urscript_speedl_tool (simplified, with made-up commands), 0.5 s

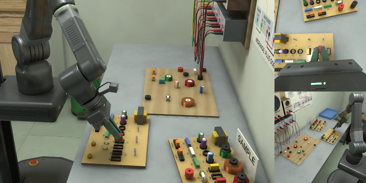R -57 650 972, 54 84 0, 0 0 -100, 11. Base. Camera 735, 0 46 89, 100 -1 0

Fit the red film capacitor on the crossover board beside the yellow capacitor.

speedl(in_tool([-0.047, 0.009, 0.052, -0.01, 0.01, 0.02]), a=5)
rq_move(236)
set_base([0.000, 0.000, 0.000])
